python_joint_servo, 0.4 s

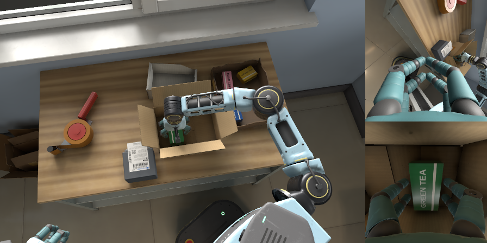R joints 94 26 -107 81 96 -76 -7, 529 -111 50, 0 0 -100, 49 87 0, 66, tips 19 -41 131, 19 41 131, -19 41 131, -19 -41 131. L joints 141 92 -119 99 -60 91 -51, 431 391 269, 25 -52 -82, 36 -73 58, 0, tips 19 5 130, 19 -8 130, -19 -7 130, -19 6 130. Torso joints 605. Base. Camera 214 115 1156, 27 -23 -93, -64 -77 0
right.servo_j([1.644, 0.451, -1.870, 1.405, 1.680, -1.319, -0.123])
right.gripper.move(0.066)
right.move_thumb(0.019, -0.041, 0.131)
right.move_index(0.019, 0.041, 0.131)
right.move_middle(-0.019, 0.041, 0.131)
right.move_ring(-0.019, -0.041, 0.131)
left.servo_j([2.458, 1.608, -2.074, 1.720, -1.039, 1.586, -0.889])
left.gripper.move(0.000)
left.move_thumb(0.019, 0.005, 0.130)
left.move_index(0.019, -0.008, 0.130)
left.move_middle(-0.019, -0.007, 0.130)
left.move_ring(-0.019, 0.006, 0.130)
torso.move(0.605)
base.move(0.000, 0.000, 0.000)

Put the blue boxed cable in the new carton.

right.servo_j([1.788, 0.475, -1.770, 1.425, 1.773, -1.503, -0.130])
right.move_thumb(0.019, -0.042, 0.131)
right.move_index(0.019, 0.042, 0.131)
right.move_middle(-0.019, 0.042, 0.131)
left.servo_j([2.457, 1.610, -2.075, 1.721, -1.039, 1.585, -0.890])
left.move_thumb(0.019, 0.002, 0.129)
left.move_index(0.019, -0.005, 0.129)
left.move_middle(-0.019, -0.004, 0.129)
left.move_ring(-0.019, 0.003, 0.129)
